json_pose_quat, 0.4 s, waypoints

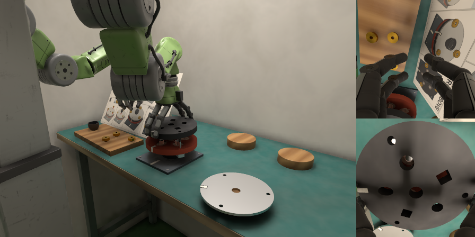R 383 -73 110, 2 -1 -100, 99 -13 2, 126, tips 19 -91 134, 18 95 133, -18 95 133, -18 -93 134. L 464 176 140, 0 0 -100, 100 0 0, 26, tips 18 21 147, 18 -21 147, -18 -20 147, -18 21 147. Base. Camera -303 -528 406, 81 50 -30, 52 -85 -2
{"right": {"position": [0.383, -0.073, 0.110], "rotation": [0.011, 0.750, 0.661, 0.005], "gripper": 0.126, "thumb": [0.019, -0.091, 0.134], "index": [0.018, 0.095, 0.133], "middle": [-0.018, 0.095, 0.133], "ring": [-0.018, -0.093, 0.134]}, "left": {"position": [0.464, 0.176, 0.140], "rotation": [0.002, -0.707, -0.707, 0.000], "gripper": 0.026, "thumb": [0.018, 0.021, 0.147], "index": [0.018, -0.021, 0.147], "middle": [-0.018, -0.020, 0.147], "ring": [-0.018, 0.021, 0.147]}, "base": [0.000, 0.000, 0.000]}

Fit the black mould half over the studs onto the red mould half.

{"right": {"position": [0.383, -0.073, 0.115], "rotation": [0.007, 0.750, 0.661, 0.000], "thumb": [0.019, -0.080, 0.140], "index": [0.018, 0.076, 0.144], "middle": [-0.018, 0.079, 0.143], "ring": [-0.018, -0.070, 0.146]}, "left": {"position": [0.465, 0.176, 0.140], "thumb": [0.018, 0.021, 0.146], "index": [0.018, -0.022, 0.146], "middle": [-0.018, -0.020, 0.146], "ring": [-0.018, 0.021, 0.146]}}
